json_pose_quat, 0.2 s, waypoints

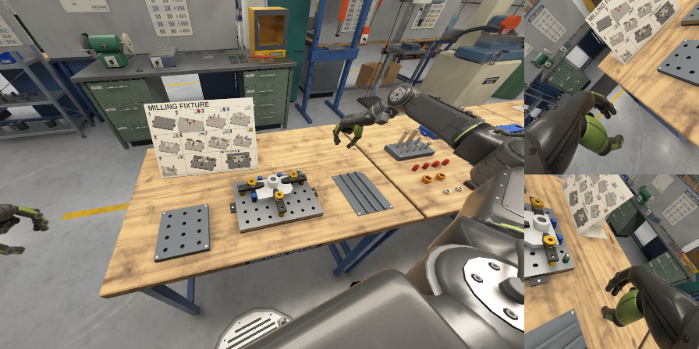R 495 -541 162, 0 0 -100, 89 45 0, 27, tips 15 26 125, 24 68 126, 6 68 126, -10 40 66, -21 39 59. L 486 405 164, -1 0 -100, -91 42 1, 39, tips 15 -20 124, 24 -74 125, 6 -74 125, -10 -40 66, -21 -39 59. Base. Head -23 46. Camera 96 -32 576, 64 -27 -72, -39 -92 0
{"right": {"position": [0.495, -0.541, 0.162], "rotation": [0.000, 0.524, 0.852, 0.001], "gripper": 0.027, "thumb": [0.015, 0.026, 0.125], "index": [0.024, 0.068, 0.126], "middle": [0.006, 0.068, 0.126], "ring": [-0.010, 0.040, 0.066], "little": [-0.021, 0.039, 0.059]}, "left": {"position": [0.486, 0.405, 0.164], "rotation": [0.005, 0.540, -0.842, -0.003], "gripper": 0.039, "thumb": [0.015, -0.020, 0.124], "index": [0.024, -0.074, 0.125], "middle": [0.006, -0.074, 0.125], "ring": [-0.010, -0.040, 0.066], "little": [-0.021, -0.039, 0.059]}, "base": [0.000, 0.000, 0.000], "head": [-0.401, 0.804]}

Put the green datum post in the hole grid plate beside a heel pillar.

{"right": {"position": [0.494, -0.557, 0.167], "rotation": [0.000, 0.535, 0.845, 0.001], "index": [0.025, 0.068, 0.125], "middle": [0.006, 0.069, 0.125]}, "left": {"position": [0.486, 0.406, 0.163], "rotation": [0.005, 0.540, -0.842, -0.002], "middle": [0.006, -0.075, 0.125], "ring": [-0.010, -0.040, 0.065]}}
